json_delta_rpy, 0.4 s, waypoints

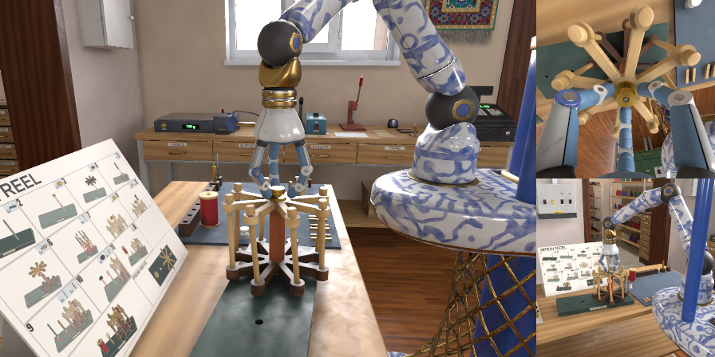R 448 253 195, 0 0 -100, -72 -69 0, 35, tips 0 -25 146, 22 13 147, -22 13 146. Base. Camera 419 904 405, 7 -96 -28, -100 -7 0

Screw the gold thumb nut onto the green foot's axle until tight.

{"arm": {"position": {"x": 0.0, "y": -0.2, "z": 0.0}, "rotation": {"roll": 0.1, "pitch": 0.0, "yaw": -0.4}, "grip": 0.18, "thumb": {"thumb_x": 0.0, "thumb_y": 4.0, "thumb_z": 0.0}, "index": {"index_x": -4.0, "index_y": -3.0, "index_z": 0.0}, "middle": {"middle_x": 4.0, "middle_y": -2.0, "middle_z": 0.0}}, "base": {"forward": -0.1, "left": -0.1, "turn_left": 0.0}}
